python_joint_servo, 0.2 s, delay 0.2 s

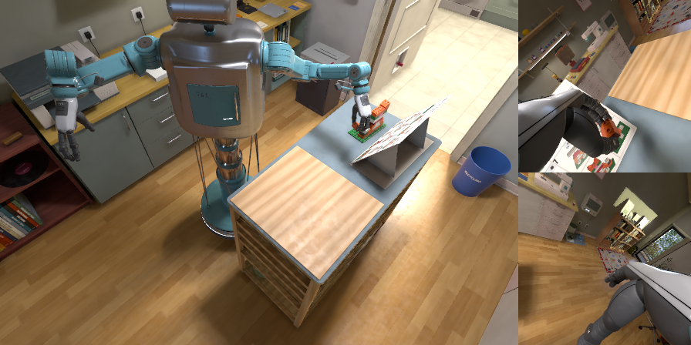R joints 78 55 -36 109 67 -105 38, 476 -318 442, 0 0 -100, 100 0 0, 96, tips 15 -12 123, 21 106 124, 4 106 125. L joints -45 16 86 120 72 -82 -24, 79 593 193, 1 0 -100, -91 -41 0, 28, tips 15 -24 124, 23 -67 125, 6 -67 125. Torso joints 432. Base. Camera 1047 257 1099, -60 -5 -80, -8 100 -1
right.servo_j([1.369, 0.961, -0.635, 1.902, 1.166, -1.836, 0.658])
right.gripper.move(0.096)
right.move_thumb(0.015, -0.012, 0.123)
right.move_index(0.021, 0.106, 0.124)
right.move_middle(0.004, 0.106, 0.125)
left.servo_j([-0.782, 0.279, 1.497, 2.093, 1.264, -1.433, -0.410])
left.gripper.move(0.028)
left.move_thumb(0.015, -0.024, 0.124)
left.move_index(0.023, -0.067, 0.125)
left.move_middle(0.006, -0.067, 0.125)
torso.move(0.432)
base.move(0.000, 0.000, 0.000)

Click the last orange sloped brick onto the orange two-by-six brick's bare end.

left.servo_j([-0.837, 0.302, 1.640, 1.842, 1.281, -1.405, -0.476])
left.gripper.move(0.013)
left.move_thumb(0.016, -0.033, 0.122)
left.move_index(0.023, -0.064, 0.124)
left.move_middle(0.006, -0.062, 0.123)
